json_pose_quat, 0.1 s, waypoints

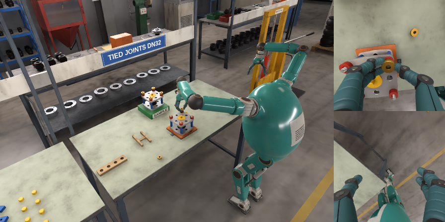R 367 -412 220, 0 0 -100, -66 -75 1, 121, tips 0 -70 145, 12 68 146, -12 68 147. L 488 371 142, 0 -1 -100, -18 -98 1, 19, tips 0 18 144, 12 -18 146, -12 -18 146. Base. Camera -565 1326 1111, 65 -50 -57, -63 -77 -5
{"right": {"position": [0.367, -0.412, 0.220], "rotation": [0.002, 0.936, -0.352, -0.002], "gripper": 0.121, "thumb": [0.000, -0.070, 0.145], "index": [0.012, 0.068, 0.146], "middle": [-0.012, 0.068, 0.147]}, "left": {"position": [0.488, 0.371, 0.142], "rotation": [0.004, 0.996, -0.089, 0.002], "gripper": 0.019, "thumb": [0.000, 0.018, 0.144], "index": [0.012, -0.018, 0.146], "middle": [-0.012, -0.018, 0.146]}, "base": [0.000, 0.000, 0.000]}

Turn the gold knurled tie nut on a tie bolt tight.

{"right": {"position": [0.367, -0.412, 0.221], "rotation": [0.003, 0.938, -0.346, -0.003], "gripper": 0.120, "index": [0.012, 0.069, 0.146]}, "left": {"position": [0.486, 0.373, 0.142], "rotation": [0.000, 0.901, -0.435, 0.001], "gripper": 0.005, "thumb": [0.000, -0.001, 0.136], "index": [0.012, -0.002, 0.140], "middle": [-0.012, -0.004, 0.141]}}
